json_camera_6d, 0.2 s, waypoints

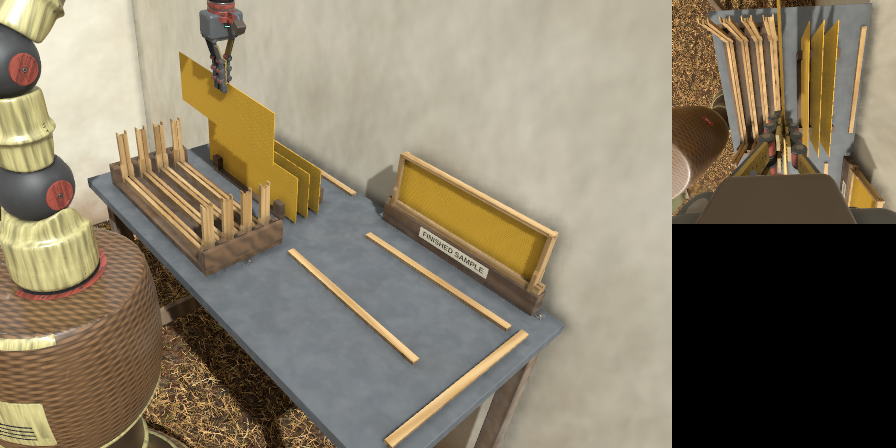R -285 -356 1403, -10 79 60, 74 -34 57, 2. Base. Camera 895, 8 -81 -58
{"arm": {"position": [-0.285, -0.356, 1.403], "rotation": [-0.663, -0.500, 0.557, 0.743, -0.345, 0.574], "gripper": 0.002}, "base": [0.000, 0.000, 0.000]}

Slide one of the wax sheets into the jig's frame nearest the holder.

{"arm": {"position": [-0.309, -0.328, 1.398], "rotation": [-0.663, -0.499, 0.559, 0.742, -0.334, 0.582], "gripper": 0.000}, "base": [0.000, 0.000, 0.000]}
